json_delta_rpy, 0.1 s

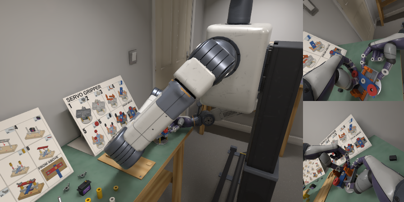R 326 -45 55, 29 92 -26, 95 -30 2, 45, tips 16 18 125, 24 76 125, 7 81 126, -10 42 58, -22 41 53. L 373 -13 79, 0 2 -100, -69 73 1, 17, tips 16 -32 123, 23 -63 125, 6 -63 124, -10 -40 63, -21 -39 56. Base. Camera -71 757 596, 48 -78 -39, -86 -52 -1

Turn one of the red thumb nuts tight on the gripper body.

{"right": {"grip": 0.32, "thumb": {"thumb_x": -0.8, "thumb_y": -1.8, "thumb_z": -0.5}, "middle": {"middle_x": -0.1, "middle_y": 1.7, "middle_z": 0.1}}, "left": {"position": {"x": -0.3, "y": 0.5, "z": -0.1}, "rotation": {"roll": 0.1, "pitch": -0.1, "yaw": -10.9}, "grip": 0.01, "little": {"little_x": -0.2, "little_y": 0.0, "little_z": -0.9}}}
